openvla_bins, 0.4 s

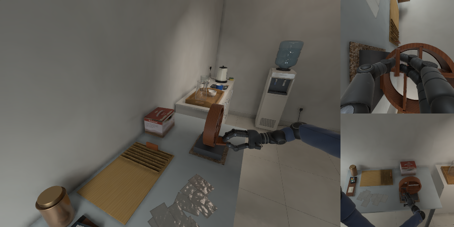R 321 158 866, -96 12 24, -20 -93 -31, 4, tips 0 -13 176, 15 13 178, -15 14 177. Base. Camera 657, 0 -89 -45

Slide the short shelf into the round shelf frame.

119 128 133 127 128 124 0 128 128 128 128 128 128 128 128 128 128 128 128
